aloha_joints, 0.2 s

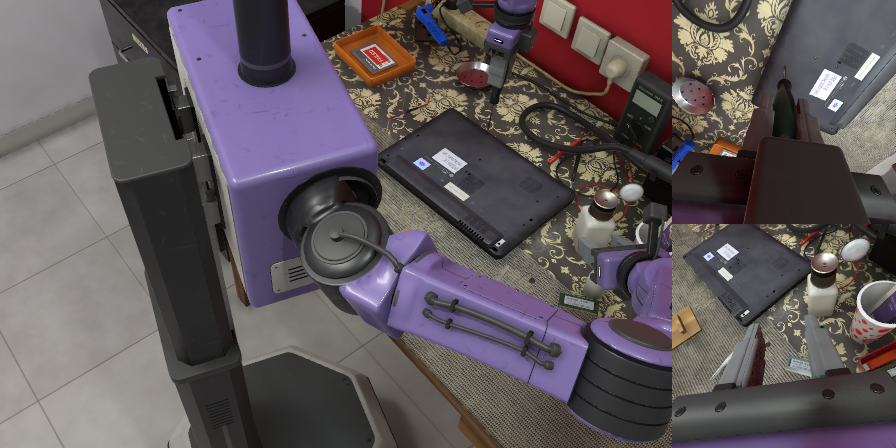R joints 111 57 37 103 4 -35 87, 512 -169 177, 20 79 -58, 97 -24 0, 42. L joints 82 48 93 90 52 106 135, 548 236 191, -1 0 -100, -81 -59 1, 23. Torso joints 786. Base. Camera -107 -685 1096, 21 59 -78, 94 -34 -1
[1.425, 0.834, 1.623, 1.576, 0.902, 1.843, 2.360, 0.25, 1.945, 1.001, 0.651, 1.795, 0.062, -0.614, 1.519, 0.44, 0.786, 0.000, 0.000, 0.000]

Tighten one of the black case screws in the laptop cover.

[1.456, 0.573, 1.593, 1.359, 0.917, 1.828, 2.194, 0.00, 1.944, 1.003, 0.652, 1.794, 0.064, -0.617, 1.518, 0.44, 0.786, 0.000, 0.000, 0.000]
